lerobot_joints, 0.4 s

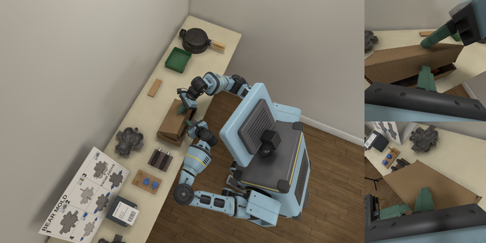R joints 108 33 -52 94 -96 82 9, 607 -97 151, 29 56 -77, 75 -64 -19, 0. L joints 122 18 -85 116 -141 74 73, 540 -69 127, 72 -43 -55, -52 -86 0, 0. Torso joints 323. Base. Camera 387 495 1399, 13 -40 -91, -92 -40 4
{"right_j1.pos": 108.3, "right_j2.pos": 32.8, "right_j3.pos": -51.7, "right_j4.pos": 93.9, "right_j5.pos": -95.9, "right_j6.pos": 81.7, "right_j7.pos": 9.2, "right_grip.pos": 0, "left_j1.pos": 122.2, "left_j2.pos": 18.3, "left_j3.pos": -85.0, "left_j4.pos": 116.0, "left_j5.pos": -141.5, "left_j6.pos": 73.5, "left_j7.pos": 72.7, "left_grip.pos": 0, "t1.pos": 323.0, "forward.pos": 0.0, "left.pos": 0.0, "turn_left.pos": 0.0}

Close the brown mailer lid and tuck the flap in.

{"right_j1.pos": 104.1, "right_j2.pos": 35.1, "right_j3.pos": -50.4, "right_j4.pos": 97.3, "right_j5.pos": -95.1, "right_j6.pos": 77.8, "right_j7.pos": 2.3, "right_grip.pos": 0, "left_j1.pos": 121.0, "left_j2.pos": 18.6, "left_j3.pos": -87.0, "left_j4.pos": 117.2, "left_j5.pos": -145.1, "left_j6.pos": 73.1, "left_j7.pos": 74.6, "left_grip.pos": 0, "t1.pos": 322.9, "forward.pos": 0.0, "left.pos": -0.1, "turn_left.pos": 0.0}
